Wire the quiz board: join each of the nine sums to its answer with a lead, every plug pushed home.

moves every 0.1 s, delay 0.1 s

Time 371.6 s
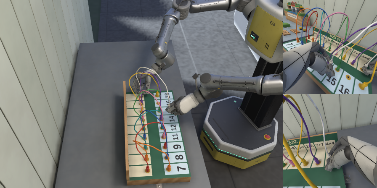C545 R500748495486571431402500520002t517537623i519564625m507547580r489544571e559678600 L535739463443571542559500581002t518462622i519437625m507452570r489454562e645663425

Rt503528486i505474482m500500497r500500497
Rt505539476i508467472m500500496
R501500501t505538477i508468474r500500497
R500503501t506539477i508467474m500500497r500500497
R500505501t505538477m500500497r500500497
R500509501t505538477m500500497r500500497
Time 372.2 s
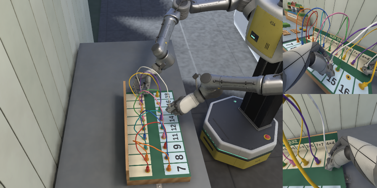C545 R500748495486570430402500520000t518540622i519564623m507547575r489544567e559679600 L535739463443571542559500581002t518462622i519437625m507452570r489454562e645663425

R499512502t505537477i508465473m500500497r500501497
R499514502t505537478i508465474m500500497r500501497
R499517502t505537478m500500497r500501497
R499516502t505537478m500500497
R499512502t505537478m500501498r500501498
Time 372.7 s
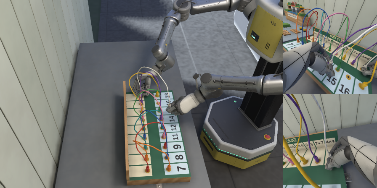C545 R501752495486570430402500520000t518540621i519564622m507547570r489545562e560681599 L535739463443571542559500581002t518462622i519437625m507452570r489454562e645663425

R499512502t505537478m500501498
Rt505537478m500501499r500502499
Rt505537478m500501499
Rt505537478
Rt505537478
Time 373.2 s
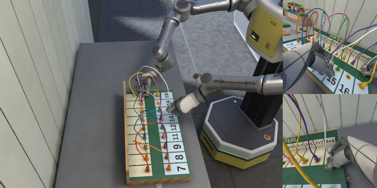C545 R501752495486570430402500520000t518540621i519564622m507549568r489547560e560682599 L535739463443571542559500581002t518462622i519437625m507452570r489454562e645663425

Rt505537478
R500509502t502520491i503480490 L503499501
R500504502t500500501i500499500 L508499501
R501501501t500499500i499500500 L516499503
Ri498501500 L525498504
R503498503t500500499i499501500 L533497509500497500500
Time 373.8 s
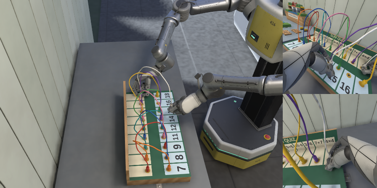C545 R500752495486571431402501520003t518538622i519564622m507549568r489547560e560681599 L540739464443571542559500581002t518462622i519437625m507452570r489454562e649663422

R504495508i500502500 L538497516500493500500i501506497e509502495
R504492514t500497500i500504500 L533498525500489500500t500494498i501507497m500500499r500500499e495505502
R503489520500499500500 L522499531500486500500t500493498i501508497r500499499
R503484523500497500500t499495500m500499504r500498504 L509501533500484500500t501492497i502508496m500500498
R501475524500495500500i499501501m500498507r500499505 L499502533500483500500t501491497i502509496r500499499
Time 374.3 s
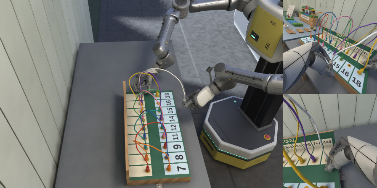C545 R502749501486571431402500519007t517535621i519569622m507549568r489547560e558677608 L555738474436570531543500590001t518463622i519438624m507452569r489454561e646666424

R499472523500492500500t499497501m500498508r500499506 L486501529500484500500t501490496i502510495
R497476524500489500500m500500507r500499506 L471501524499486500500t501490497
R495484525500490500500m500500505r500499505 L462501516499490499500t501492497i501508496
R495494523500492499500t500499500r500498504 L461501507t501491497i501509496
R497499517500493499500m500500502 L466501500500499500500t501490497
